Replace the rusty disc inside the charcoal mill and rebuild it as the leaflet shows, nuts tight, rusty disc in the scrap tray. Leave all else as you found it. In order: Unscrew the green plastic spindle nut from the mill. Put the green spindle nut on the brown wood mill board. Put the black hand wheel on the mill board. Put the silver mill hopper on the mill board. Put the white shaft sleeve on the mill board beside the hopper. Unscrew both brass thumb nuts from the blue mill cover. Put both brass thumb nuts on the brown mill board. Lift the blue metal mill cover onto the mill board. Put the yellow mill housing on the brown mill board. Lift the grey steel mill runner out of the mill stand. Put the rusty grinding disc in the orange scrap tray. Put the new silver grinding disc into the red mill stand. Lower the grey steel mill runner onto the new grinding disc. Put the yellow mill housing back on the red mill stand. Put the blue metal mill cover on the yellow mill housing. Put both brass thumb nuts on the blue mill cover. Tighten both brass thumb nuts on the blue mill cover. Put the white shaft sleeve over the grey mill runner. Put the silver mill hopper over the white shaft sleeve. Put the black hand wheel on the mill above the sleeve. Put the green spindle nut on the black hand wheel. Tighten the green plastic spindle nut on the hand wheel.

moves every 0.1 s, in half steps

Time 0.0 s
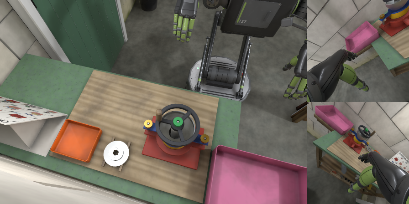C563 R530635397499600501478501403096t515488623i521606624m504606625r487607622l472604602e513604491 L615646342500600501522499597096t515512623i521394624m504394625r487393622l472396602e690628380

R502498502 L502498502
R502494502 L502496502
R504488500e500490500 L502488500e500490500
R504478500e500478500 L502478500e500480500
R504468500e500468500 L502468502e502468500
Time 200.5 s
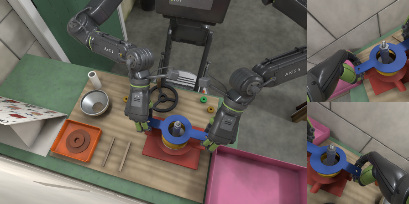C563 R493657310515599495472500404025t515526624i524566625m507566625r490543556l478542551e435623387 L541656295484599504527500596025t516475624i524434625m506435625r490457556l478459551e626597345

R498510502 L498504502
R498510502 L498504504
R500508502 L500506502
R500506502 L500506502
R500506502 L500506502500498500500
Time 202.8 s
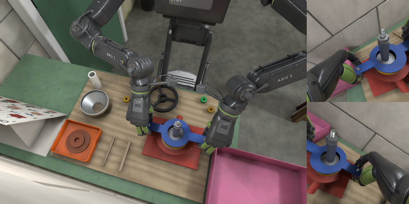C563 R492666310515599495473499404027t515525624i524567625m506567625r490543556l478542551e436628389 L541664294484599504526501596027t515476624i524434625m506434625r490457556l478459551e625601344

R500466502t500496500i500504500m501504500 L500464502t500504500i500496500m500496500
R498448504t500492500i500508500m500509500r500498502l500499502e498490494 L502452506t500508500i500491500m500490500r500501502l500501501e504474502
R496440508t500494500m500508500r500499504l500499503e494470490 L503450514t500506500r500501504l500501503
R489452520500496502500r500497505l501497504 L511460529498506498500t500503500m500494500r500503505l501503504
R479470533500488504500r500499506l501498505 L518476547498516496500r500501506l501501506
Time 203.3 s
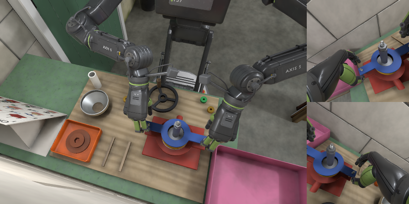C563 R491655311514599495474499404043t515518624i524575625m506576625r490541559l478540554e434622388 L542654297484599503528501596044t515483624i524424625m506424625r490459559l478460554e628596346

R468488555500476504500l500500503 L529494569498522494500l500500504
R453494576500468506500r500500504l500500503 L536496588496524492500r500500504l500500502
R444498590500466508500 L542498598496528492500l500500502
R442498592500464508500r500500502 L542502600496530492500r500500502e554500546
R446502586500462506500l500500502e440478595 L538514590496532492500e548502542
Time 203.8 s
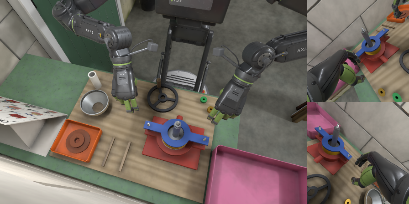C563 R479653330509600497501497400044t515517624i524576625m506576625r490540565l478539558e417620407 L552654320492600502550502587044t515483624i524424625m506424625r490460565l478461559e643596356

R453508576502464506500r500500501 L531528577496532492500r500500501e538508538
R459516564502464506500 L525550561496528492500
R466526555500466508500 L520576549498524494500
R470546547500468506500 L513586533500520496500
R474572541502470506500 L507582518500516496500
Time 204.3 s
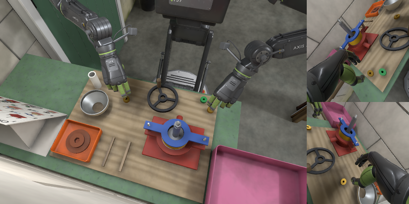C563 R468660347503600499534498406044t515517624i524576625m506576625r490540566l478539560e408616428 L559669335499600501569500572044t515483624i524424625m506424625r490460566l478461559e649601363

R481586529502474506500 L502566506498510498500
R491582516500480504500 L500546502
R498566506498486502500 L500526502
R500548502
R502526502
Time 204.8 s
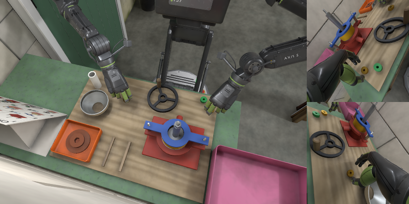C563 R465679351500600500549500413044t515517624i524576625m506576625r490540566l478539560e408621433 L559681335500600500572500569044t515483624i524424625m506424625r490460566l478461559e648606362

hold
hold
hold
R500498500
hold
hold
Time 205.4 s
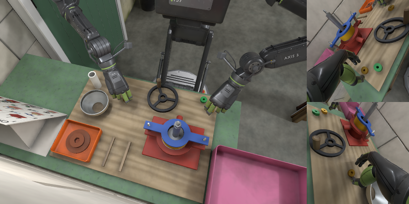C563 R465681351500600500549500413044t515517624i524576625m506576625r490540566l478539560e408621433 L559681335500600500572500569044t515483624i524424625m506424625r490460566l478461559e648606362

R500500502t500501500i500499500m500499500 L500500500t500499500i500501500m500501500
R500512500t501504500m500498500 L498510500t500497500
R500526498t501509499i499496499m500496499r500500498l501500498 L498524502500498500500t500492499i500504500m500504499r500500498l501500499e488506489
R500536498t500503500i500498500m500498500r499500500l501500500 L498532502t500497500i500501500m500501500r499500500l501500500
R500538500t500499500i500500501r500500501 L500534502t500492499i500504500m500504500r500500498l500500499
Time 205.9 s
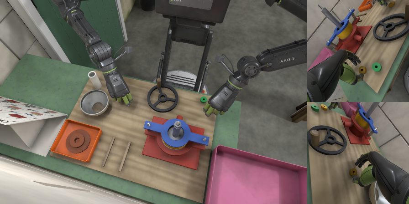C563 R465687351500600500549500413035t515523624i524573625m506573625r490540565l479539559e409623432 L558686335500600500572500570036t515477624i524427625m506426625r490460565l479461559e646608360

R500532502i500501501m500501501l500500501 L500530502t500503501i500499501m500500501r500500501l500500501
R500520502 L500520502i500499500
R500510502
hold
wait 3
Rt500504501i500494500m500494500 Lt500494500i500504500m500505500
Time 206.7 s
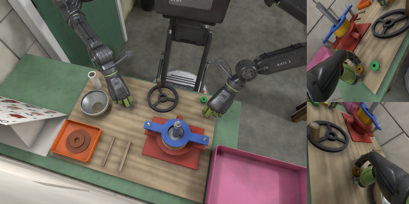C563 R465691351500600500549500413039t515520624i523574626m506574626r490540566l479539560e410625432 L558690335500600500572500570039t515480625i524426625m506426625r490460566l479461559e645610360

hold
Rt500505500i500493499m500494499 Lt500494500i500504501m500506500
Rt500506500i500493500m500494500 Lt500495500i500504500m500506500
Rt500506500i500494500m500494500 Lt500495500i500505500m500505500
Rt500502500i500495500m500495500 Lt500495500i500506500m500506500
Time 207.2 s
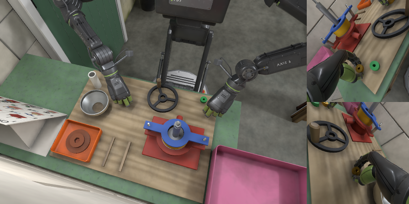C563 R465691351500600500549500413024t515526625i524565626m506565626r490540566l479539560e410625432 L558690335500600500572500570024t515472625i524432625m506435626r490460566l479461559e645610360

Rt500500499i500500499m500494499 Lt500500499i500505500m500506500
Rt500506498i500496499m500498499r500500499 Lt500496499i500501500m500502499
Rt501513497i499494498m500497498r500500497l500500498 Lt500489497i499503499m500503498r500500498l500500499
Rt501515497l501500497 Lt501483495i499504498m500504497r500500497l501500497
Rt501513497m499496498r500500497 Lt501484495i499506498m500506497
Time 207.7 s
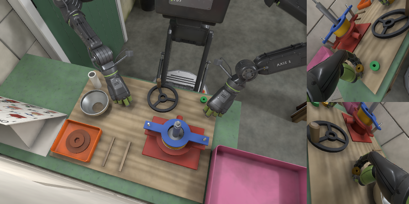C563 R465691351500600500549500413022t515527624i524563625m507564625r490540564l479539558e410625432 L558690335500600500572500570021t515471624i524434626m506436626r490460564l479461558e645610360

Rm499495498r500500497l501501497 Li499508498m500508497r500500497l501499497
Ri499493498r500500497 Lt501486497r500500497l501500498
Rm500494498r500500497l500500498 Ll500500498
Rt501512497r500500497l500500498 Lr500500497l500500498
R500490502l500500498 L502492502
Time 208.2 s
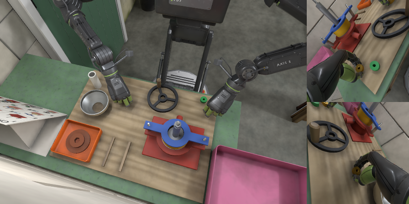C563 R465691351500600500549500413021t515527624i524564625m506564625r490540560l479540554e410625432 L558690335500600500572500570020t515470625i524434626m506437625r490460560l479460554e645610360

R500476502500498500500r500501497l500501498 L502478502t502485495r500499497l500499498
R502452502500496500500l500501498 L500456502500496500500
R502426502500494500500 L500432502500494500500
R502404500500492500500t502514497i499492498m500494498r499501499l500501499 L500412500500492500500r500499498l500499498
R504394498500490500500t502515496m500493497l500501499e490458490 L500400498500490498500
